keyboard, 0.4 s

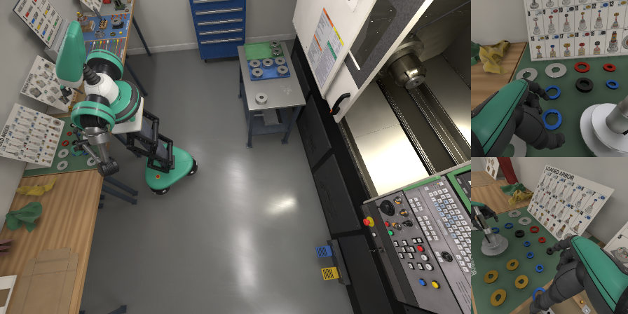R -1292 1165 1090, 34 86 -38, -75 0 -66, 72, tips 15 -12 123, 15 105 124, 6 44 75, -10 40 66, -21 39 60. L -1196 1303 699, -22 87 44, 90 0 45, 46, tips 15 -5 124, 15 -89 125, 6 -44 74, -10 -40 66, -22 -39 59. Base. Camera 1361, -2 90 43, 100 2 0

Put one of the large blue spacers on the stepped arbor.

L> a2 f5 s2 x2 thumb 0 -2 0 index 0 3 0
